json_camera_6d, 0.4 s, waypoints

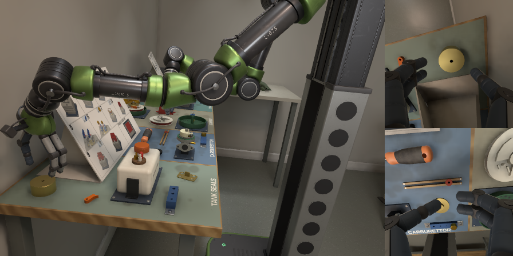R -102 -62 1117, -8 94 34, 5 -34 94, 22, tips 0 -20 130, 12 19 130, -12 19 131. L -378 92 665, -9 94 34, -92 -21 34, 74, tips 0 46 146, 12 -44 147, -12 -45 147. Base. Camera 426, 9 -94 -34
{"right": {"position": [-0.102, -0.062, 1.117], "rotation": [-0.995, -0.096, 0.016, 0.047, -0.340, 0.939], "gripper": 0.022, "thumb": [0.000, -0.020, 0.130], "index": [0.012, 0.019, 0.130], "middle": [-0.012, 0.019, 0.131]}, "left": {"position": [-0.378, 0.092, 0.665], "rotation": [-0.385, 0.285, -0.878, -0.919, -0.206, 0.336], "gripper": 0.074, "thumb": [0.000, 0.046, 0.146], "index": [0.012, -0.044, 0.147], "middle": [-0.012, -0.045, 0.147]}, "base": [0.000, 0.000, 0.000]}

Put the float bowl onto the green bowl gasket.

{"right": {"position": [-0.102, -0.062, 1.117], "rotation": [-0.995, -0.096, 0.016, 0.047, -0.339, 0.939], "gripper": 0.023, "thumb": [0.000, -0.020, 0.130], "index": [0.012, 0.020, 0.130], "middle": [-0.012, 0.019, 0.131]}, "left": {"position": [-0.389, 0.140, 0.686], "rotation": [-0.385, 0.285, -0.878, -0.919, -0.206, 0.336], "gripper": 0.074, "thumb": [0.000, 0.047, 0.146], "index": [0.012, -0.044, 0.147], "middle": [-0.012, -0.045, 0.147]}, "base": [0.000, 0.000, 0.000]}
